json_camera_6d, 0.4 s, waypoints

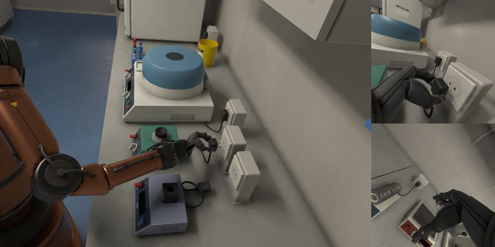R -473 195 270, -12 76 64, 15 65 -75, 81, tips 13 -10 103, 18 89 104, 3 90 105, -11 90 102. L 92 77 916, 85 31 43, 12 67 -73, 30, tips 13 -18 104, 19 -60 105, 5 -60 105, -9 -36 47. Camera 730, 12 -76 -64
{"right": {"position": [-0.473, 0.195, 0.270], "rotation": [0.982, -0.004, 0.187, 0.145, 0.647, -0.748], "gripper": 0.081, "thumb": [0.013, -0.010, 0.103], "index": [0.018, 0.089, 0.104], "middle": [0.003, 0.090, 0.105], "ring": [-0.011, 0.090, 0.102]}, "left": {"position": [0.092, 0.077, 0.916], "rotation": [0.517, -0.672, -0.531, 0.123, 0.672, -0.730], "gripper": 0.030, "thumb": [0.013, -0.018, 0.104], "index": [0.019, -0.060, 0.105], "middle": [0.005, -0.060, 0.105], "ring": [-0.009, -0.036, 0.047]}}

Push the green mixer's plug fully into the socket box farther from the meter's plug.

{"right": {"position": [-0.473, 0.195, 0.270], "rotation": [0.982, -0.004, 0.187, 0.145, 0.647, -0.749], "gripper": 0.081, "thumb": [0.013, -0.010, 0.103], "index": [0.018, 0.089, 0.104], "middle": [0.003, 0.090, 0.105], "ring": [-0.011, 0.090, 0.102]}, "left": {"position": [0.099, 0.075, 0.918], "rotation": [0.506, -0.653, -0.564, 0.093, 0.691, -0.717], "gripper": 0.015, "thumb": [0.014, -0.051, 0.092], "index": [0.018, -0.042, 0.100], "middle": [0.005, -0.045, 0.100], "ring": [-0.009, -0.035, 0.047]}}
